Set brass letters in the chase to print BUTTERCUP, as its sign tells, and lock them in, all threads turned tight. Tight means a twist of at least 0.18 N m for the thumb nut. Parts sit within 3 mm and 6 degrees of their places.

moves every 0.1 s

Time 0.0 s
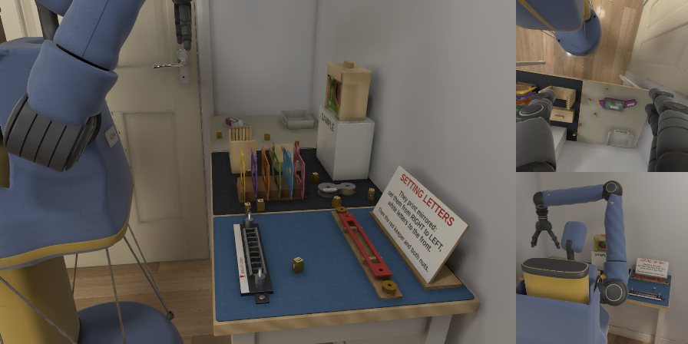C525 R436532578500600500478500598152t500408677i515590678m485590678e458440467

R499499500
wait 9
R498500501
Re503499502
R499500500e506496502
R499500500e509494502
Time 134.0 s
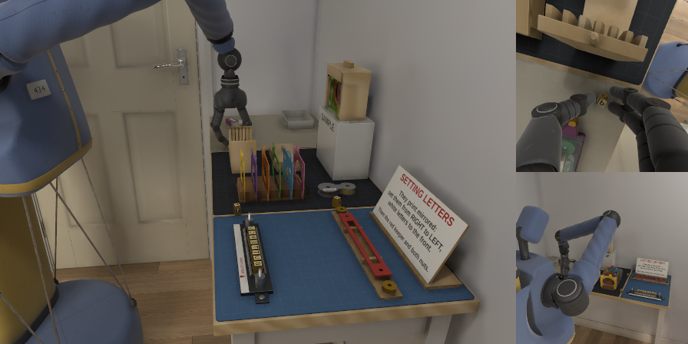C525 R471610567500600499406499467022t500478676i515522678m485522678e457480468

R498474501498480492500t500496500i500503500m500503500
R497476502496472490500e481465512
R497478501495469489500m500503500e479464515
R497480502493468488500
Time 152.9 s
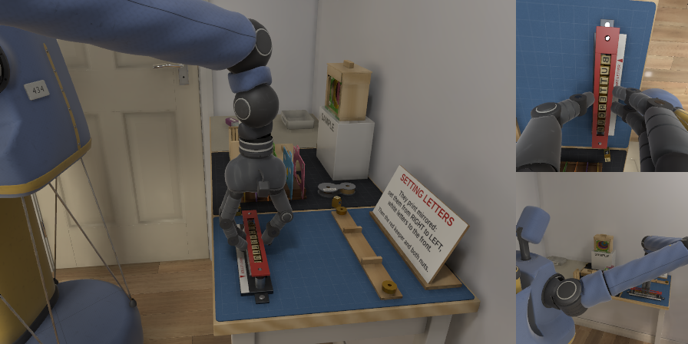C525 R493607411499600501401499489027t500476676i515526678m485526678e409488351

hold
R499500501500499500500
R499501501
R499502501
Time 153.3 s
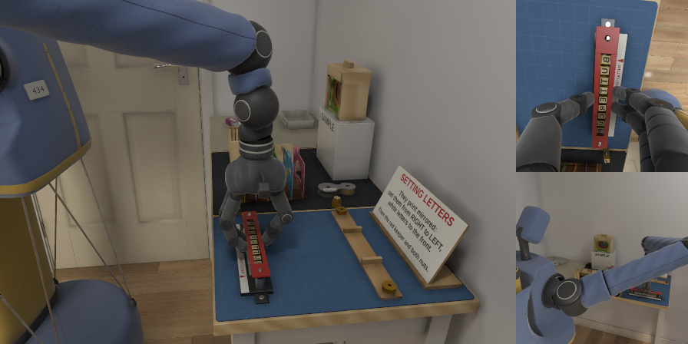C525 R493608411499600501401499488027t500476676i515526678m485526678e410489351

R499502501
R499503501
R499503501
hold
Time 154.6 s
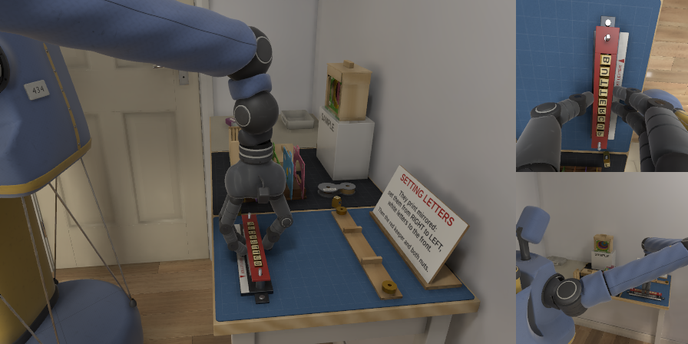C525 R493610411499600501401499488029t500475677i515526678m485526678e410490351

Rt500497499i500504500m500504500
hold
Rt500496500i500501500m500501500
hold
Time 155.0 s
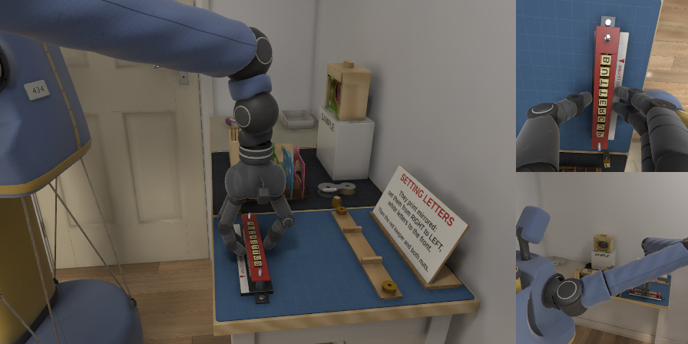C525 R493610411499600501401499488037t500470676i515530678m485530678e410490351

hold
hold
R499490501
R500479500
R505469499e497486504
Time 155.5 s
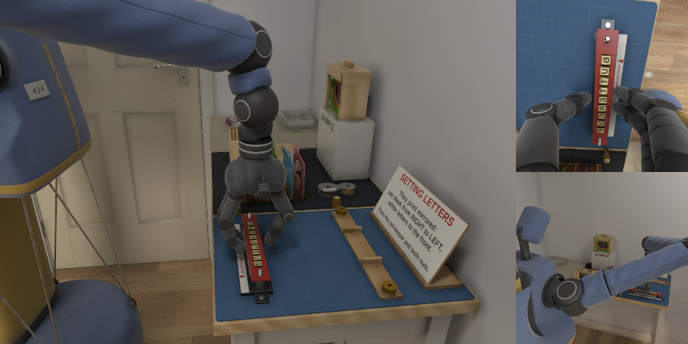C525 R493606411499600501401499488038t500470677i515530678m485530678e409489351

R510467497
R517478494
R520494492
R515504494
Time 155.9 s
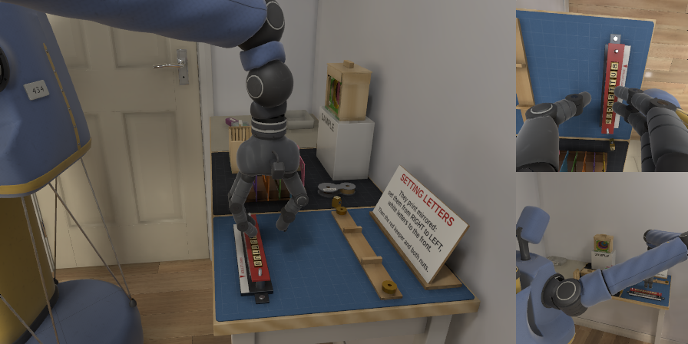C525 R500598408499600501401499488038t500470677i515530678m485530678e410484354

R507506498
R501503500
R499500501
hold
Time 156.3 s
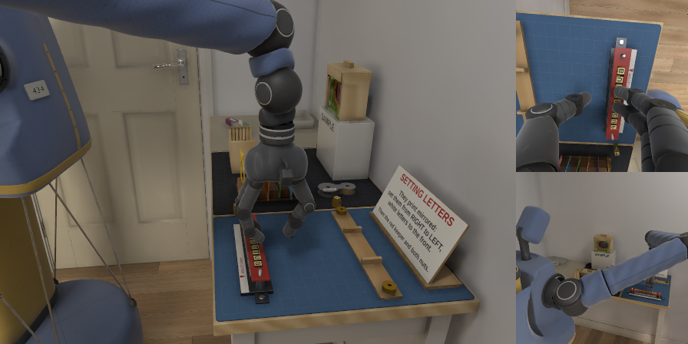C525 R502600407499600501401499488038t500470677i515530678m485530678e412485355

hold
hold
Rt500496501i500503501m500503501
Rt500483505i500517504m500517504
Rt500465506i500539505m500539505
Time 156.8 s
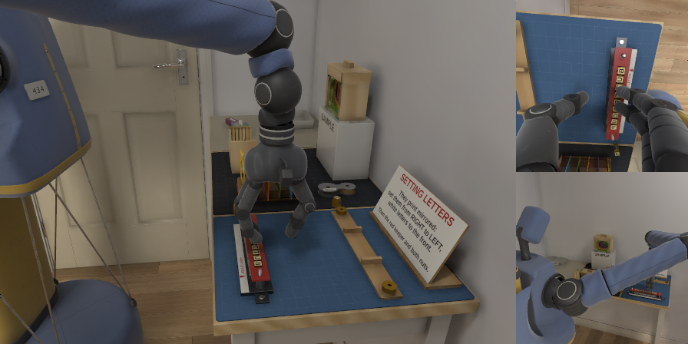C525 R502600407499600501401499488046t500465678i515534680m485534680e412485354

Rt500448500i500547501m500547501
Rt500457496i500544496m500544496
Rt500472494i500527494m500527494
Rt500487496i500514496m500514496
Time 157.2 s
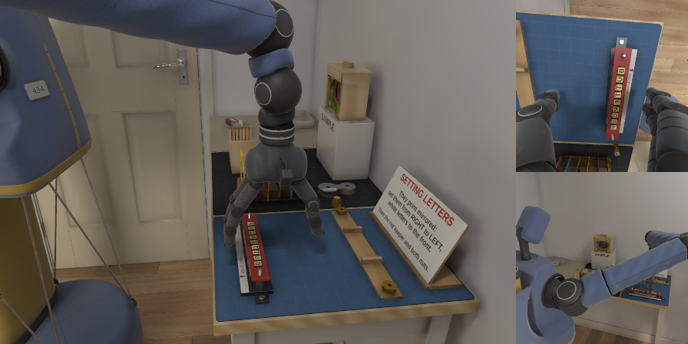C525 R502600407499600501401499488152t500412678i515587679m485587679e412485354

hold
hold
hold
R504496499500498500500t500509500i500492500m500492500
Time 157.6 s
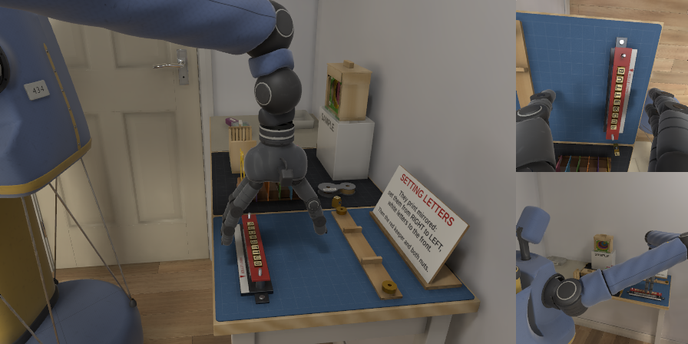C525 R502600407499600501401499487152t500408676i515590678m485590678e412485354

R510494496500495500500t500513500i500488500m500488500
R517494493500490499500t500512500i500489500m500489500
R522495491500487499500t500509499i500490499m500489499e512496512
R526495490499483499500t500507500i500489500m500489500
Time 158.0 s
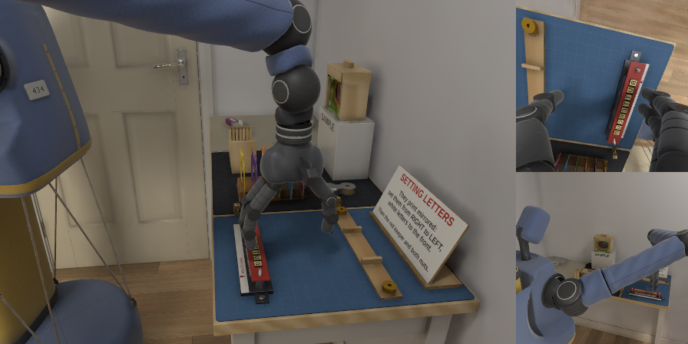C525 R511598404499600501404499472129t500423677i515575678m485574678e415484358

R527495490499480499500t500506500i500489500m500489500
R526496490499479499500t500506500i500488500m500488500
R524496490500480499500t500507500i500489500m500488500
R523496491500480499500t500507500i500489500m500489500
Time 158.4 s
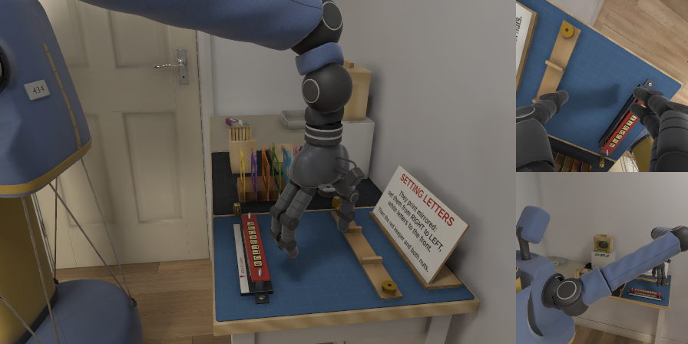C525 R521598400499600501415500447110t500430677i515563678m485562678e421482364

R522497491499479499500t500508500i500488500m500488500
R521499492499479499500t500508500i500488500m500488500
R521500492499480499500t500509500i500488497m500488496
R521501491499479499500t500509500i500488491m500488490e518513513
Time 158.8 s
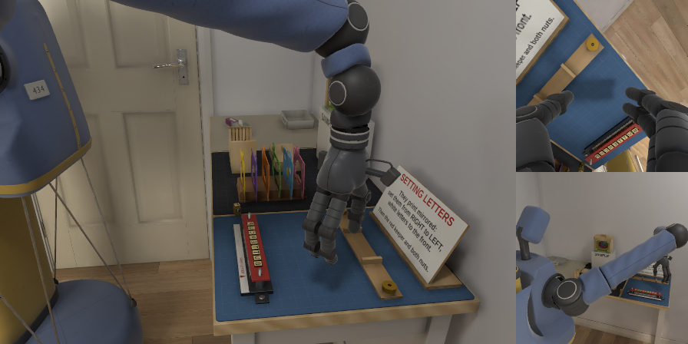C525 R532598395500600500438500421083t500441677i515547677m485546676e427481371

R521502491500479499500t500510500i500488486m500488484
R522504492500479500500t500509500i500488485m500489486
R523505492499479499500t500511494i500489490m500489491e522513519
R524506492499480499500t500512489i500491495m500496497e521520516
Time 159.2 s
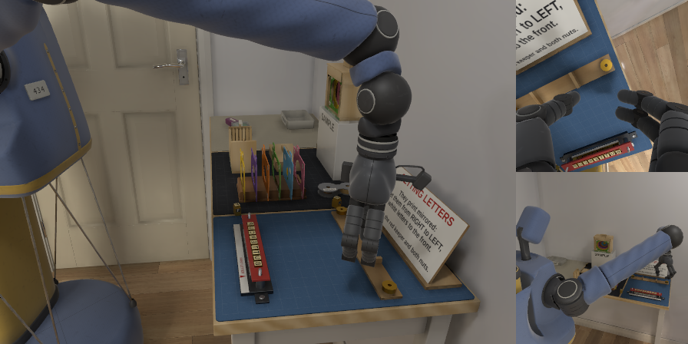C525 R542600391499600500466500406056t500453674i515532661m485531661e434485378

R524509489499480499500t500512485i500498499m500498499
R524512490500481499500t500512487i500497500m500497500
R521513492500484499500t500510492i500498500
R514514495499489499500t500508497
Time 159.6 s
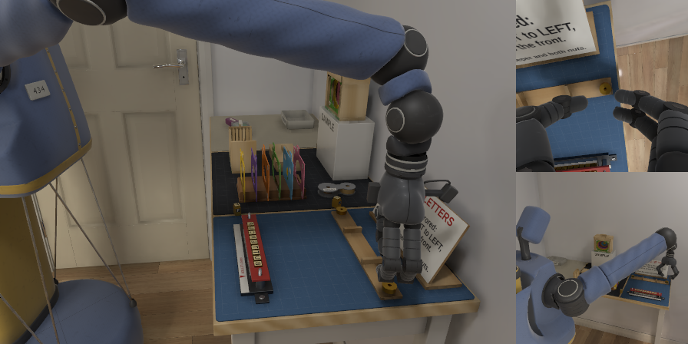C525 R552606387499600501491501400038t500468659i515528660m485528660e442492386

R506514498499493499500t500496504i500498499m500498499
R501510500t500497502i500496498m500496498
R499506500t500501499i500500499m500499500
R499502501t500508496i500499500m500499500
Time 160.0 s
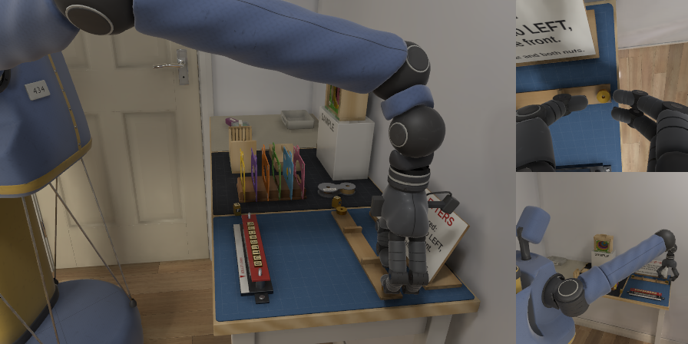C525 R553611386500600500495500400036t500468660i515526659m485526660e444495387

Rt500510495i500498499m500497499
Rt500502499i500501501m500501500
Ri500502501
hold
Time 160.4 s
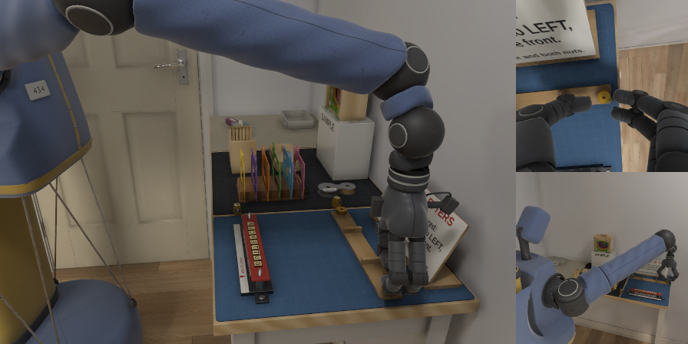C525 R553611386500600500495500400032t500472658i515526660m485526659e444495387

R499499501
hold
hold
hold
R498504501
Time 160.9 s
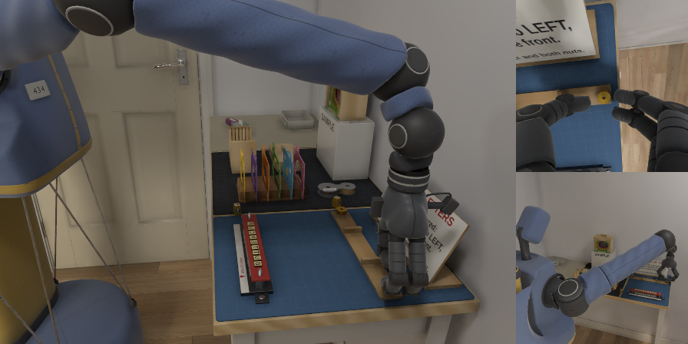C525 R553611386500600500495500400033t500471658i515527660m485527660e444495387

R497510501e506516500
R497513501e506519499
R498512501499500500500t500501500e506519500
R499508501t500503499i500498499m500499500
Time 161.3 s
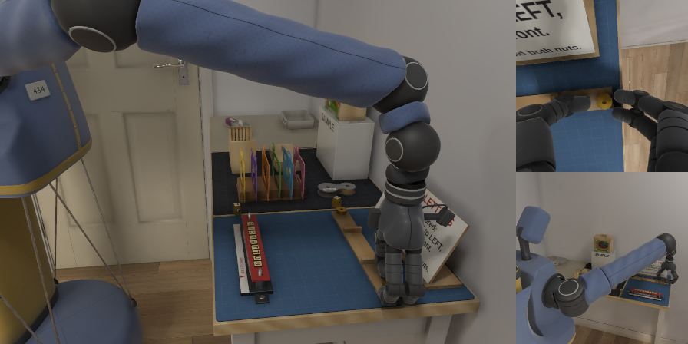C525 R552617386500600499495499400033t500472658i515527660m485527660e444500385

R499504501t500502500i500498500m500498500
Rt500502500m500499500
Rt500503499i500497499m500497499
Rt500502500i500497500m500497500
